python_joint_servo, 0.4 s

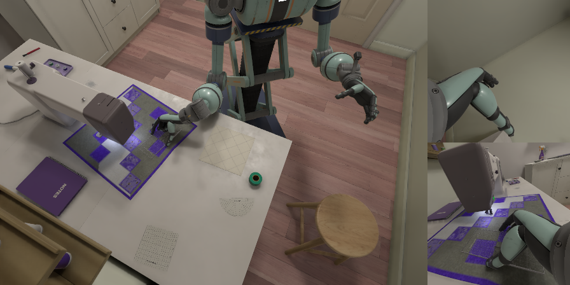R joints 10 2 27 112 -55 -95 112, 392 -571 13, 41 -57 -71, -80 -60 1, 49, tips 17 3 125, 15 91 126, 6 44 66, -10 41 58. L joints 9 15 -14 124 17 -30 97, 566 98 214, 49 -86 13, -87 -50 -2, 96, tips 15 12 123, 21 -106 124, 4 -106 125, -13 -107 122. Torso joints 304. Camera 867 -471 794, -45 12 -89, 26 96 0
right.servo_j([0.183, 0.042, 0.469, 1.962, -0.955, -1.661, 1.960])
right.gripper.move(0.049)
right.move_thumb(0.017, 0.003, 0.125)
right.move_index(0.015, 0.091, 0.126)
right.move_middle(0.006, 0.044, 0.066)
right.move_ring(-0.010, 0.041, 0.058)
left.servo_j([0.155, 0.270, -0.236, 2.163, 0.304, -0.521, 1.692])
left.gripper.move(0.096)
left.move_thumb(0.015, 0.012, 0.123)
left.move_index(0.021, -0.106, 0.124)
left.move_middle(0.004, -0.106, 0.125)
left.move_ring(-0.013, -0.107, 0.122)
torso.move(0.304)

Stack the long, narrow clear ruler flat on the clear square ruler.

right.servo_j([0.202, 0.047, 0.468, 1.981, -0.961, -1.683, 1.929])
right.gripper.move(0.034)
right.move_thumb(0.016, 0.012, 0.125)
right.move_index(0.015, 0.082, 0.126)
right.move_middle(0.006, 0.045, 0.063)
right.move_ring(-0.010, 0.041, 0.057)
